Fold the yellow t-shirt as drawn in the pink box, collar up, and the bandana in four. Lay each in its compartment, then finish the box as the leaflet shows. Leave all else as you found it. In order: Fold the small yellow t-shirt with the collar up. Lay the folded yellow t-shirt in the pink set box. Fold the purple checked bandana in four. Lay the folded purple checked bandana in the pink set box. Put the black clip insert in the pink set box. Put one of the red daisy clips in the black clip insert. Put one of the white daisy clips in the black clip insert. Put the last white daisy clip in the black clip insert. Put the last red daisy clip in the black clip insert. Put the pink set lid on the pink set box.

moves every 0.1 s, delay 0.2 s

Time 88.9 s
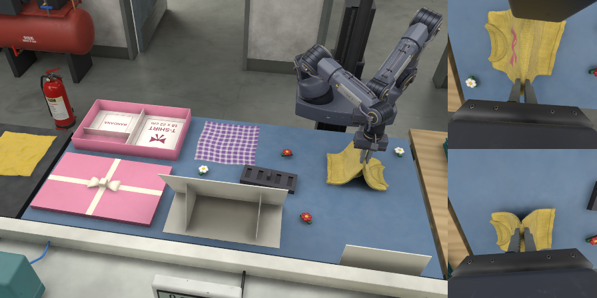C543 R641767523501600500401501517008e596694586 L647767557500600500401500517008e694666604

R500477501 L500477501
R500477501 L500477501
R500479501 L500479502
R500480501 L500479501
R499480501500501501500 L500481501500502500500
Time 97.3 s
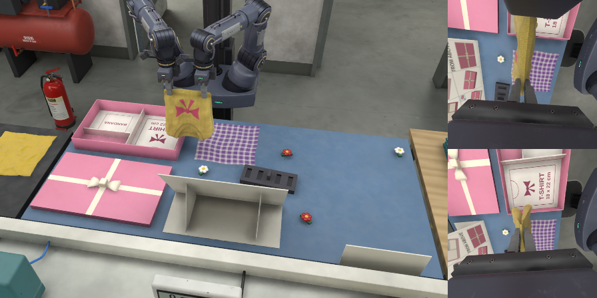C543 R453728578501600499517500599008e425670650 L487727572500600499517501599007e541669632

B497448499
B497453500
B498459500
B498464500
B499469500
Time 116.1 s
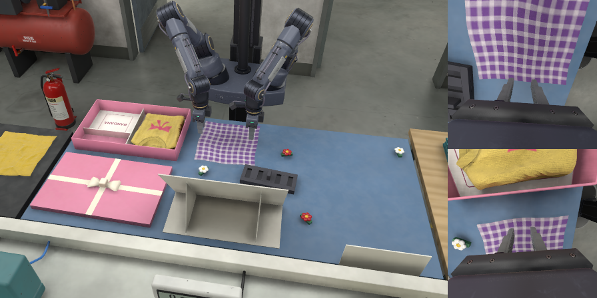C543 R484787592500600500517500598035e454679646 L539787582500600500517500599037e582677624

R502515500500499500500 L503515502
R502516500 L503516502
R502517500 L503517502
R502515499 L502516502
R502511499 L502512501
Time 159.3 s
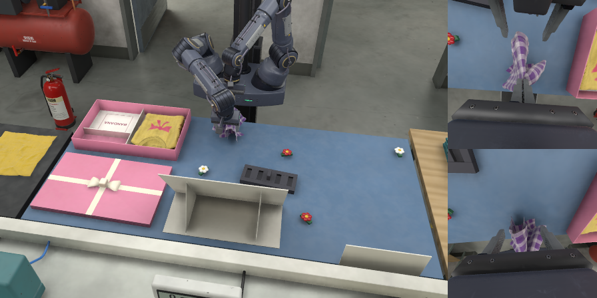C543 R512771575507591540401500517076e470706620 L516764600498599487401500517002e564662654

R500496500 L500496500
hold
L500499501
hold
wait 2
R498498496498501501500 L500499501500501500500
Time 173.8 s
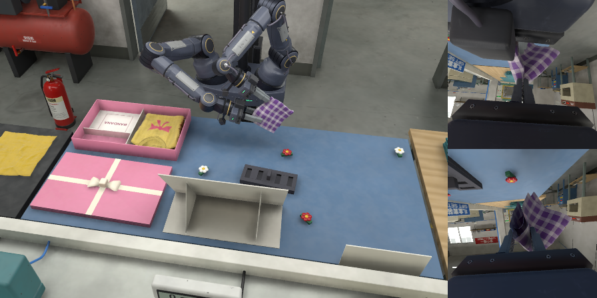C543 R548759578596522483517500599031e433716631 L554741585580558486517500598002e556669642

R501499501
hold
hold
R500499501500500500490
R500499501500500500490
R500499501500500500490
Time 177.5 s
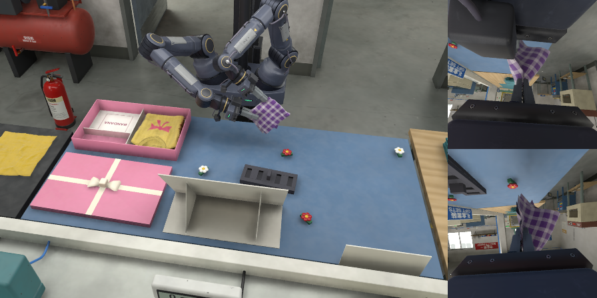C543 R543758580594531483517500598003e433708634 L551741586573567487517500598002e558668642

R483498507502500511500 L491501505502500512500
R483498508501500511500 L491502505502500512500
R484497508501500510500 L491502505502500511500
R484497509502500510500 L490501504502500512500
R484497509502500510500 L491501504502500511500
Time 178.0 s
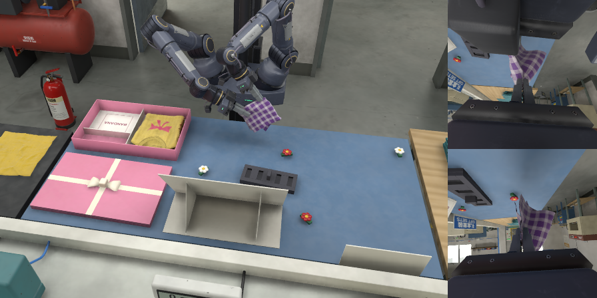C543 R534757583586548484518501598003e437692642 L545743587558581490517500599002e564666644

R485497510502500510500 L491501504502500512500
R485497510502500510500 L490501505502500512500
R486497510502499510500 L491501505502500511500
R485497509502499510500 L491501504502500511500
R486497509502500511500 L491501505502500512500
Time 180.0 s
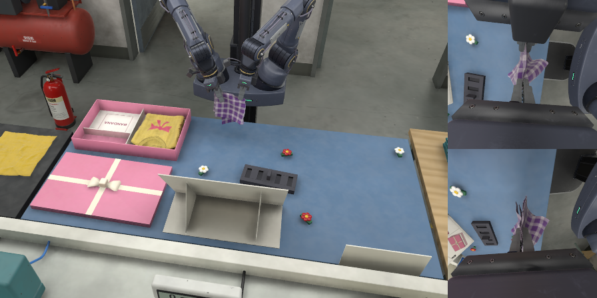C543 R507751598535593494518500598003e454667667 L525746595482598503517500599002e586663648

hold
hold
hold
hold
hold
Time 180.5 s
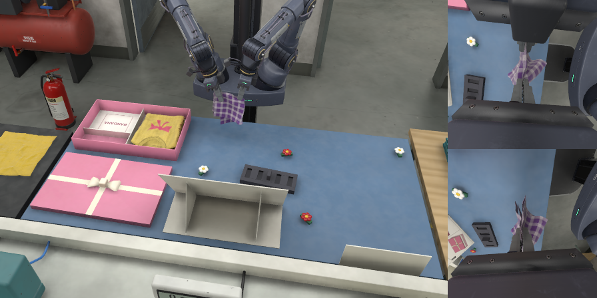C543 R506751598534594494518500598003e455666667 L525746595481598503517500599002e587663648

hold
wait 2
R501501505 L501500505
R502503509 L502502509501500500500
R503505515501499500500 L503505515
R503506517 L504507517501500500500
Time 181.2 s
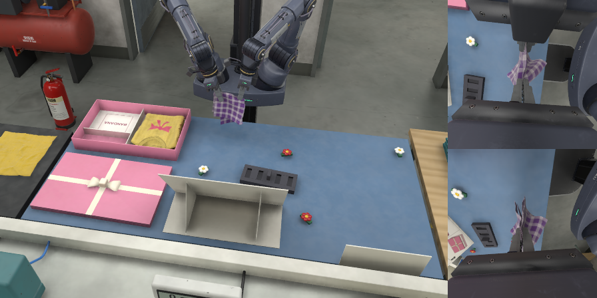C543 R507751599534594494518500598003e455666667 L525746596481598503517500599002e587663648

R504508518502499500500 L504508518502501500500
R504510518502499500500 L504509518503501500500
R504511516503499500500 L504510516503500499500
R504511515503500499500 L504511515502500499500
R504512514503500499500 L503512514502500500500
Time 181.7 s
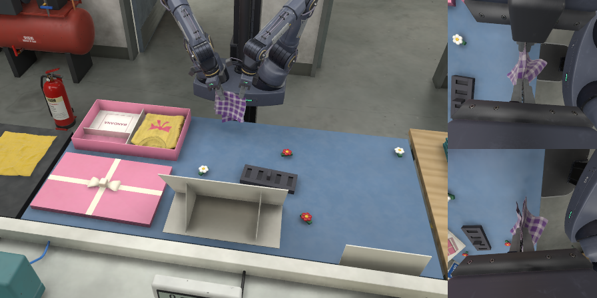C543 R508755607534594497516498599003e454665670 L527751604481598507518497598002e589663651

R503512513503499500500 L503513512503501500500
R503513511503499500500 L504514511503501499500
R503514509503499500500e504501493 L503514509503500499500
R503515507503500499500 L503515508503500499500
R503516506503499499500 L503515506504500500500
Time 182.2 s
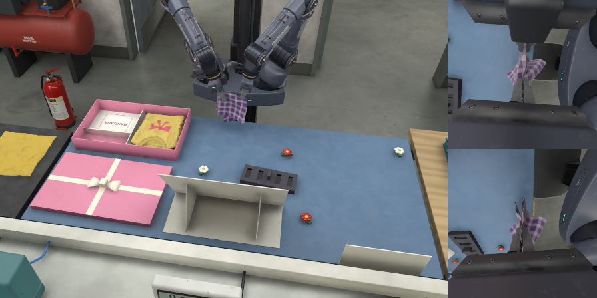C543 R510762613535594502515492599003e454666669 L529757610482598511518492598002e590663650

R502517505504499499500 L503516504504501500500
R503517503504499499500 L503517503504501499500e490503489
R502515500504499499500 L502516500505501499500
R501514497505499499500 L501515496505500499500
R500513493506499499500 L499513490506500499500
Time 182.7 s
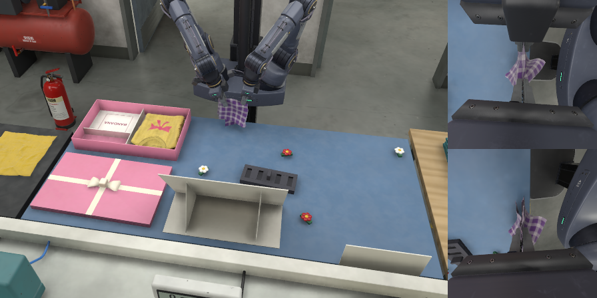C543 R511771615536593509513485598003e455668662 L530766612483597518519485597002e587664646

R499512490507499499500 L498512487506501499500
R498511488506499499500 L498511486506501499500
R498511488506499499500 L499511485506500499500
R498511490506499499500 L498512486506500499500
R498512490506499499500 L498513487506501499500
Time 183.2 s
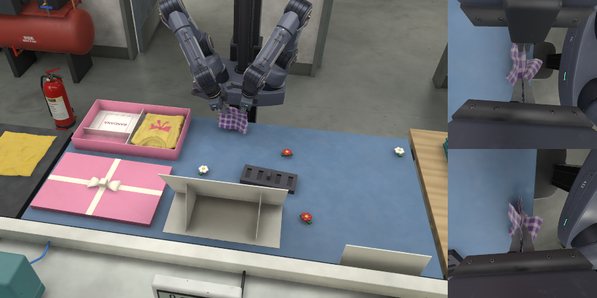C543 R511777610538590520511475596003e456674651 L529773606485595529519474595002e581669636

R499511491505499499500 L498513489505501499500
R499512491505499499500 L498513489505501499500
R498512491505499499500 L498513489505500499500
R498512491505499499500 L498513488505500499500
R498511491505499499500 L498513488505500499500
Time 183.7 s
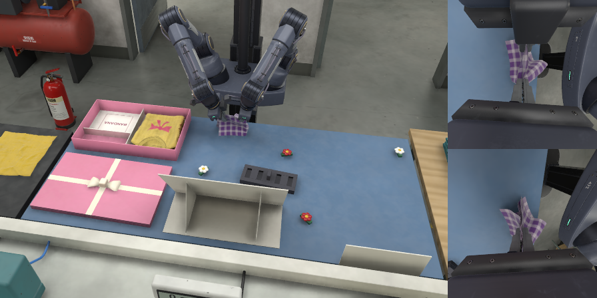C543 R510784605539587529509465593003e456682641 L528780599487591539520464591002e576676625

R499511491504500499500 L498513489504501500500
R498511491504500500500 L498513489503501500500
R498510491503500500500 L499512489503500500500
R498510490502499500500 L498513488503500499500
R498509489502499499500 L498513488
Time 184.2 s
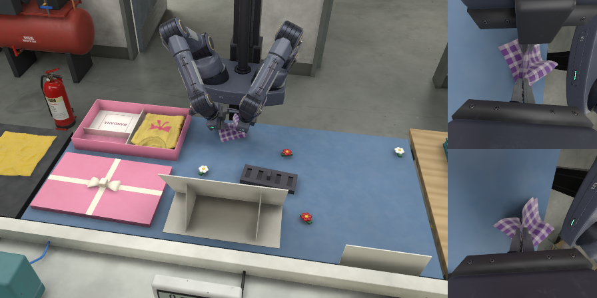C543 R509790599540584537508457590003e457690633 L527787592488588546520457588002e572685616

R498508489 L498513488502500499500
R498508490502500500500 L499511488502500500500
R499508490 L498511489
R499507490501500500500 L498511490501500500500
R499505492 L499509492
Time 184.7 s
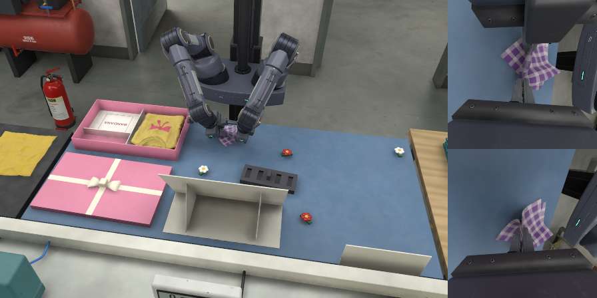C543 R508795593540582540506454588003e458698627 L526793586489586550520453586002e568694609

R498504494 L499506493
L500503497
hold
hold
R500499501
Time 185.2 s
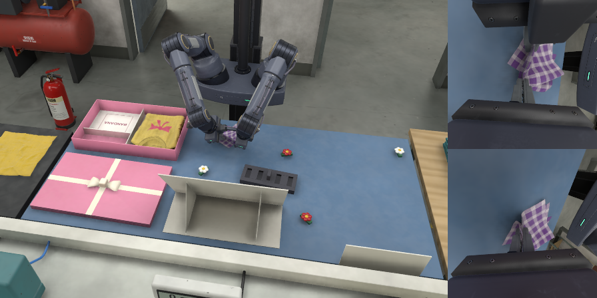C543 R507797590540582540506453588003e459702624 L525797582489586550520452586002e567700606

R500499501500500500510 L501499501500501500510
R500499501500500500504 L501499501500501500505
R500499501500500500507 L500500500500500499508
hold
L500499501
hold
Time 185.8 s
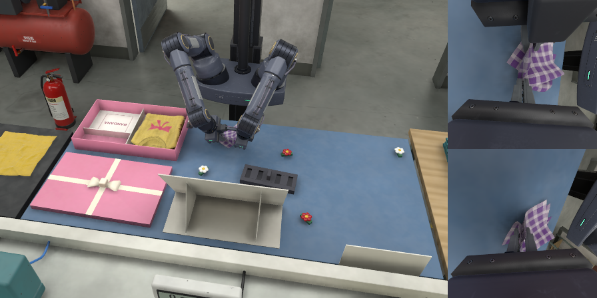C543 R507797590540582540507453588013e459702624 L525797582489586551520452585002e567700606

hold
hold
R500500501500500500506 L500500501500500500506
hold
R500499501500500500503 L500499501500500500503
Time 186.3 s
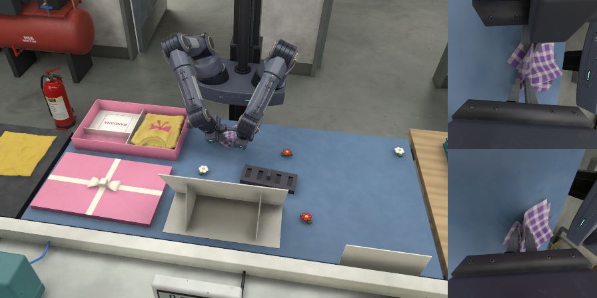C543 R507797590540582540506453588010e459702624 L525797582490586551520452585009e566700606

hold
R500498500 L500498501499500500500
R498492499497500501500 L501494500496500500500
R496485499494500503503 L502487498493500499503
R493478499492501504500 L503481497490500499500
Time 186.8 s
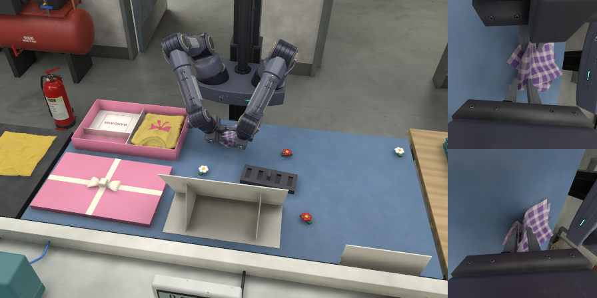C543 R507797590540582541506453588019e459702625 L525797582490586550520452586018e566700606

R492476499491501505500 L504479497489500498500
R491477499491501506500 L505480498489500498500
R492480501491501507503 L506482499490500498504
R492482503492501507500 L508482500490500498500
R492483504492500507500 L509483501490500497500
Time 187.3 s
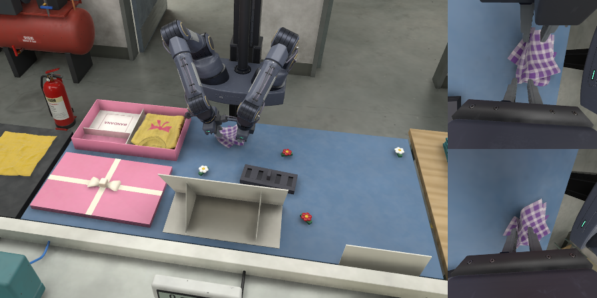C543 R504787589535589529510466593022e459691632 L527788581492593536519466592021e568689613

R492484505492500508500 L510483501490500498500
R491484505492500509503 L512483501490500498503e504481520
R491484507492500510500 L514483502490500498500
R491485507493500510500 L514484503491500497500
R491486508493500511500 L515484503491500497500
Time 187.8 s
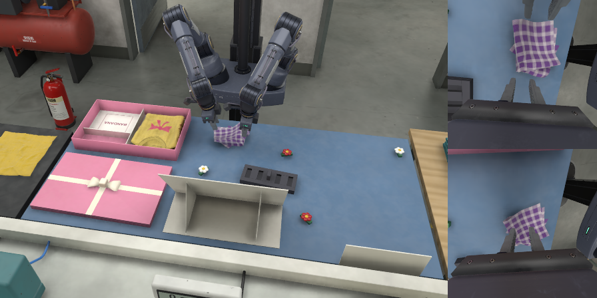C543 R500779590522596515515482597028e461679642 L532780580495598519518482597028e571678623

R492487509493500511500 L515485503491500497500
R493489508494500509500 L513487503492500498500
R494492506496500507503 L511490503494500499500
R496496504498500505500 L507494502
R499498503499500502500
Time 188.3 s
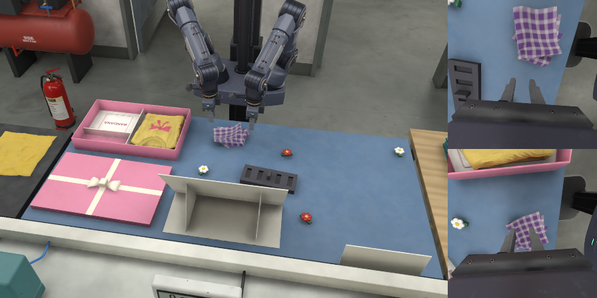C543 R495772594504600503517497599028e465671652 L539772581500600503517497598028e576670634

R500499501
L499500501499500499500
hold
L500499502500500500500
hold
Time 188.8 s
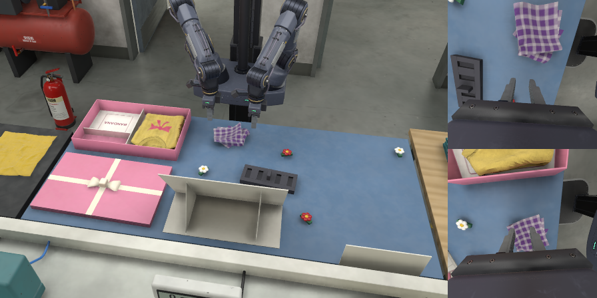C543 R494771595500600500517499599031e466670654 L541771582500600500517500598028e577669636

hold
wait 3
R500500502 L499499500
hold
hold
hold
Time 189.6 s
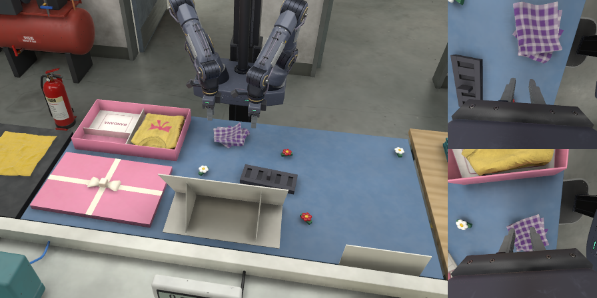C543 R494771595501600501517499599031e466670654 L540771582500600500517500598028e577669636

R501503503500498499500
R503508506500496497500
R505514510500493495500
R507517512499492494497
R508520512499491494500
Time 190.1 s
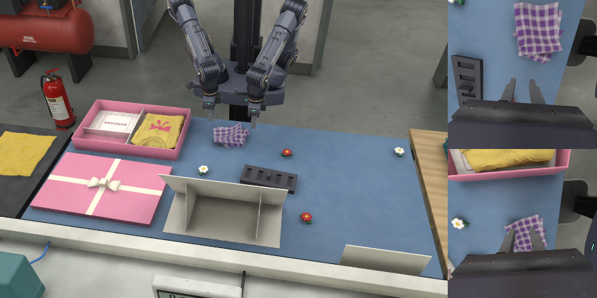C543 R495773596503600501513499599031e465670654 L540771582500600500517500598028e577669636

R507521512499492495500
R506523510499493496500
R506523509499495496500
R505524507500497497500
R504523505500498498500
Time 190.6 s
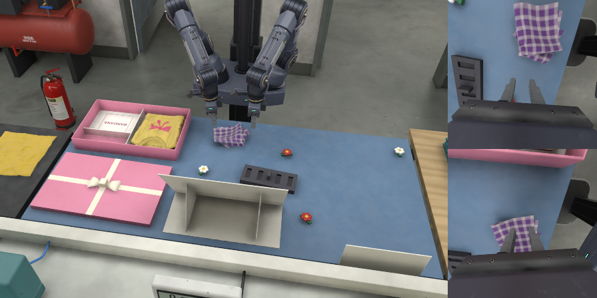C543 R499784602512599500500500600028e462672651 L540771582500600500517500598028e577669636

R503522503
R503522503
R502518502
R502513501
R501506501
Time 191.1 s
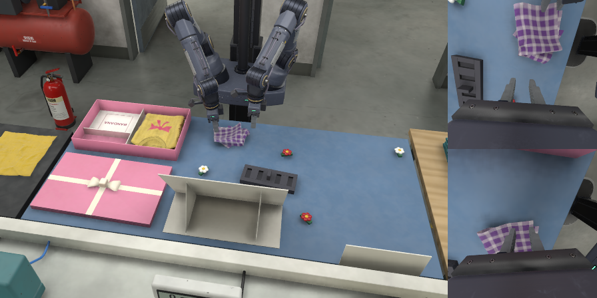C543 R500796604514599501497500600028e463677644 L540771582500600500517500598028e577669636

hold
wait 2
R500500501
R500501501
R500502501
R500502501
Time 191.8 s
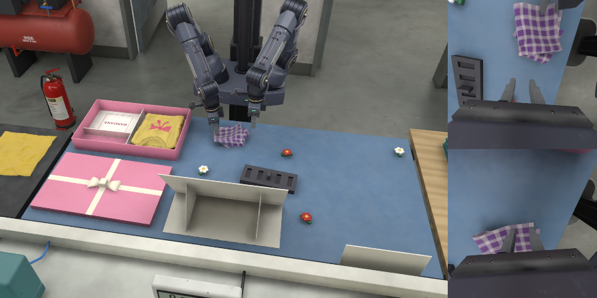C543 R501799604514599501497500600028e463679642 L540771582500600500517500598028e577669636

R501502501
R501502501
R501502500500500500496
R500502500
R500502501500500500493
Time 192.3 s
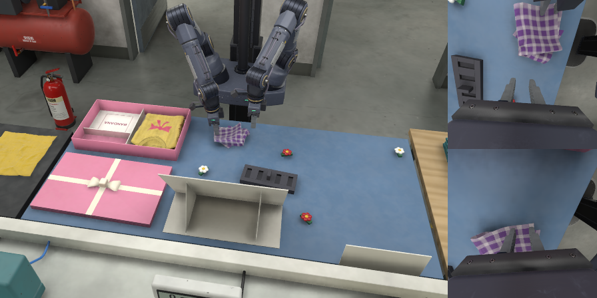C543 R501800604514599501497500600028e464679641 L540771582500600500517500598028e577669636

R500503501
L500500501
R500502502
R500502502500500500496
hold
R500501502
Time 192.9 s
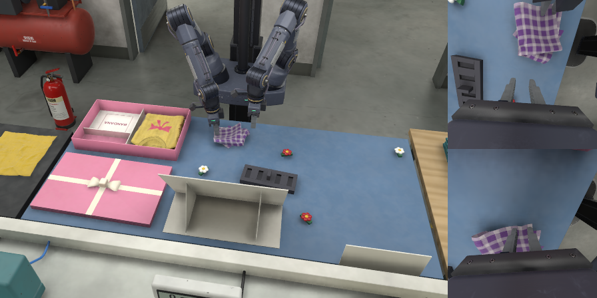C543 R501800603514599501497500600021e464680641 L540771582500600500517500598028e577669636

hold
R500502501500500500495
hold
hold
hold
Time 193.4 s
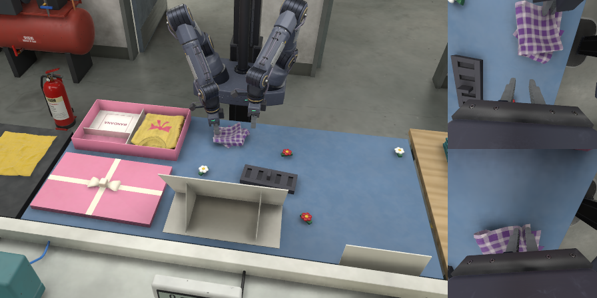C543 R501800603514599500497500600013e464680641 L540771582500600500517500598028e577669636

R500501502500500500494
R500501502500500500494
R500502501500500500495
hold
hold
hold
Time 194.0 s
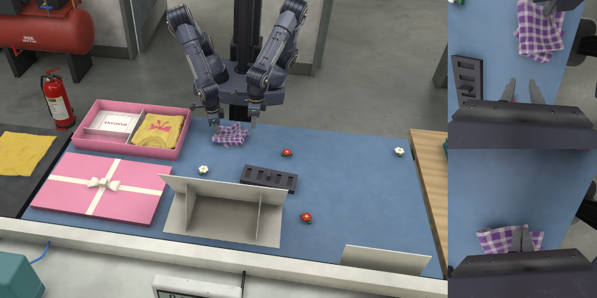C543 R501800603514599500497500600002e464680641 L540771582500600500517500598028e577669636

hold
R500501502
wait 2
R499497502500498500500
R497493503500497500500
R496486503498494500500
R495481503498492500500
R494478503497490501500
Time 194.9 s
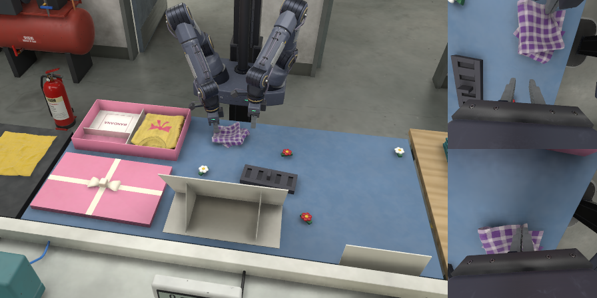C543 R500799604514599500494501600002e463679642 L540771582500600500517500598028e577669636

R492478504497490501500
R492478504498489500500
R492479504498488500500
R492479503498487500500
R491479504498487501500
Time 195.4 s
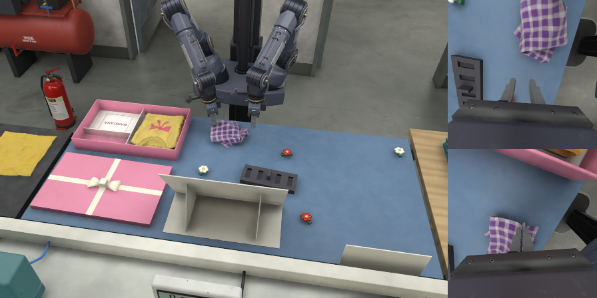C543 R497788605514599498476505597002e458674650 L540771582500600500517500598028e577669636

R491479503499487501500
R491479503498485501500
R490479503498485501500
R489480504498485502500
R489479503498484502500
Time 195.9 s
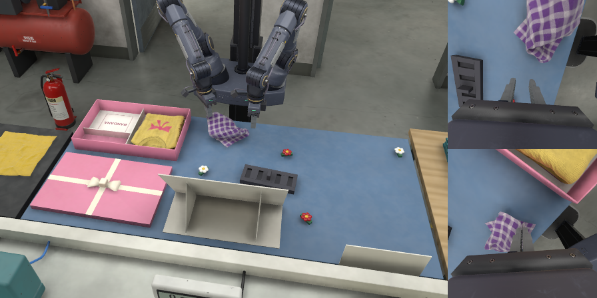C543 R492778607513599498453508588002e453671659 L540771582500600500517500598028e577669636

R489480503499483502500
R490481503499484501500
R489482503499484501500
R491485503498487501500
R493490503499490502500
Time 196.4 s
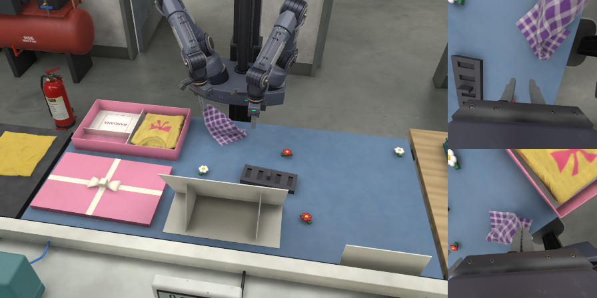C543 R486768608511599499430508571002e449668667 L540771582500600500517500598028e577669636

R497495502
hold
hold
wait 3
L495499501499497500500
L488500501499493501500
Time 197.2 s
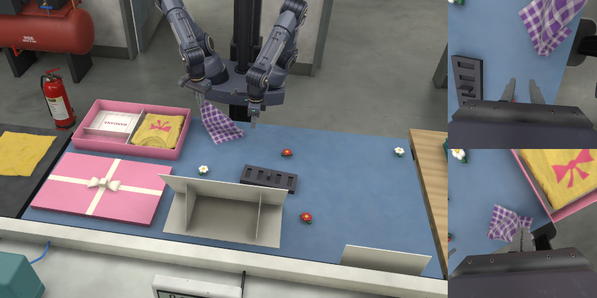C543 R484764608509600499422508562002e448667671 L540771582500600500517500598028e577669636

L480501502499489502500
L476502502499487503500
L474504502499485503500
L474505502500485503500
L474506503500485503500
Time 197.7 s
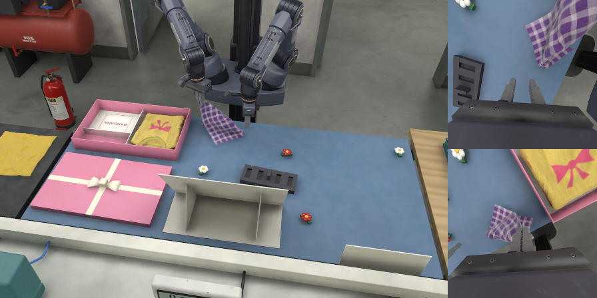C543 R484764608509600499422508563002e448667671 L532772582498600499501501600028e573669635

L475507503499486502500
L477509504499487502500
L478510504500489502500
L479510503500490503500
L481510503500491502500
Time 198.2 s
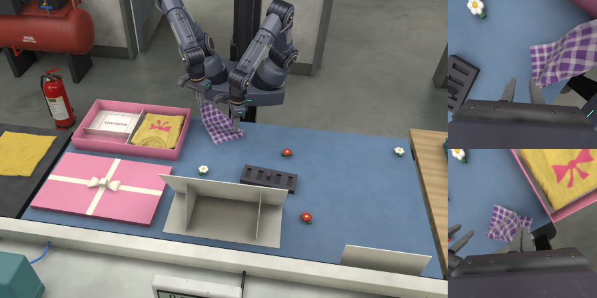C543 R484764608509600499422508563002e448667671 L519776583494600497476502597028e564671634

L483511503500493502500
L484513503500494502500
L485513503500495501500
L487513504500496501500
L488513504
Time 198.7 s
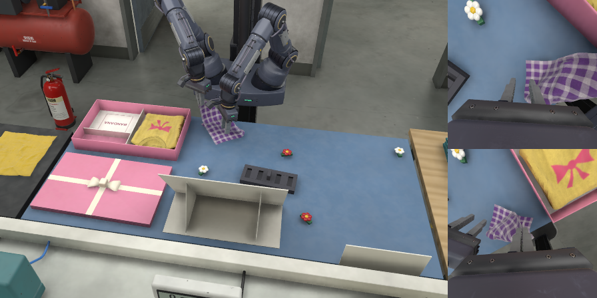C543 R484764608509600499422508563002e448667671 L509782584492600496463500593028e556674632

L489514504
L490516505
L492519507
L494521509
L496521509
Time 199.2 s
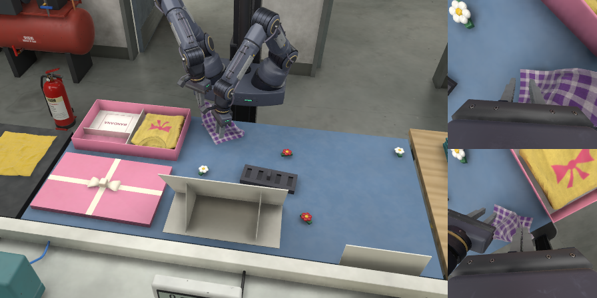C543 R484764608509600499422508563002e448667671 L503790586491600496461500592028e550678631

L497517508
L499512506e490505500
L500506503e493503502
R501499501 Le497501501
L500499501
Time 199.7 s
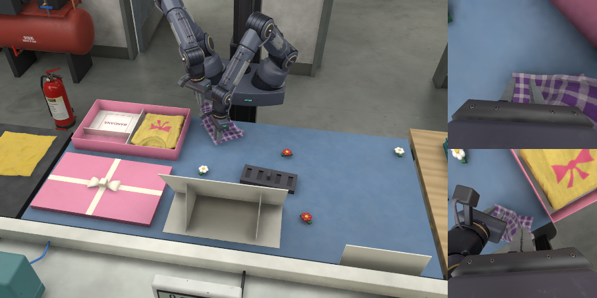C543 R484764608509600499422508563002e448667671 L501799590491600496461500592028e544682629

hold
hold
L501500501
L501502500
L501503500
L500502500
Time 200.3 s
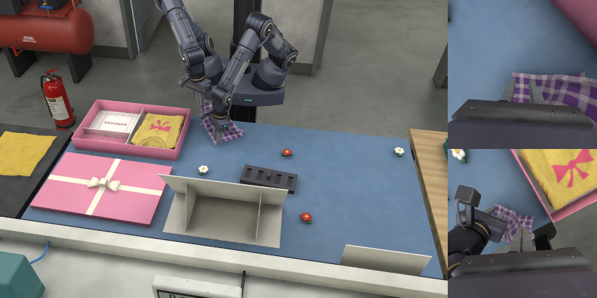C543 R484764608509600499422508563002e448667671 L501799590491600496461500592028e544682630

L500502501
L500502501500500500495
L501502501
L501502501500500500492
L501502501
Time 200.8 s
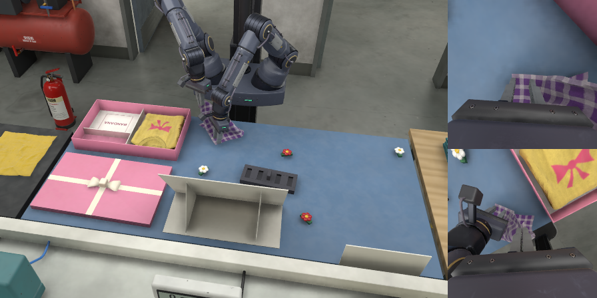C543 R484764608509600499422508563002e448667671 L501801589491600496461500592028e543683629

L501503501500500500497
L501502501
L501502501500500500493
hold
L501502501500500500494
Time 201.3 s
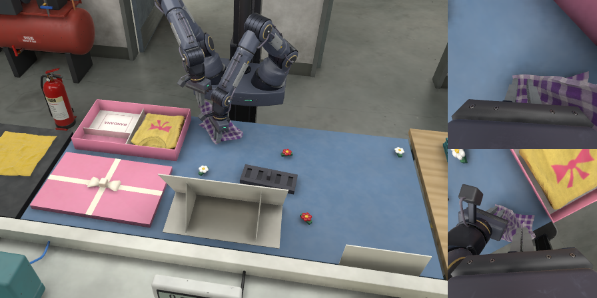C543 R484764608509600499422508563002e448667671 L501801589491600496461500592012e543684629

L501502501500500500494
L501502501500500500495
hold
hold
hold
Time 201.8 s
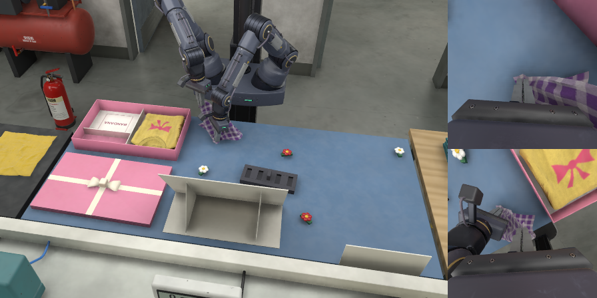C543 R484764608509600499422508563002e448667671 L501801589491600496461500592001e543684629

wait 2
R500496501500499500500 L503497501500498500500
R500493501500498500500 L505491501501496499500
R501489500500497501500 L507483501501494499500
R502487500500497501500 L508477501502493499500
R502485501499496501500 L510474501502492499500
R501485501499496501500 L511473501503491499500
R501485501500496502500 L511473502502490499500
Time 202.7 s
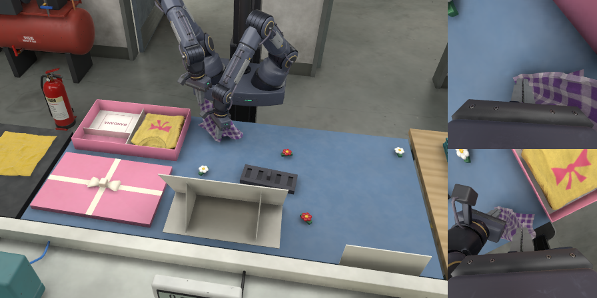C543 R484761608509600499420507560002e449667672 L503795590492600497454499589001e545680631

R502486500500496502500 L511473502502490499500
R502487501500495501500 L512474503502490499500
R501487501500495501500 L512475503502490499500
R501487501500495501500 L513475503501490499500
R502487500500495502500 L513475503500490499500
